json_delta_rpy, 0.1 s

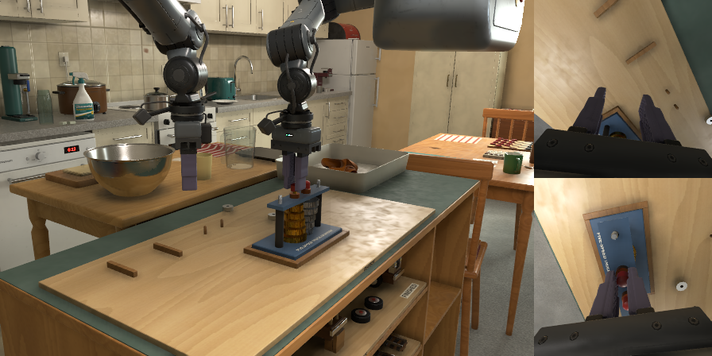R 285 18 158, 0 0 -100, 100 -1 0, 17. L 429 191 178, 0 0 -100, 70 -72 0, 48. Base. Camera -235 882 425, 55 -80 -25, -82 -57 1

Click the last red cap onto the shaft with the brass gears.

{"right": {"position": {"x": -0.1, "y": 0.0, "z": -1.7}, "grip": 0.08}}
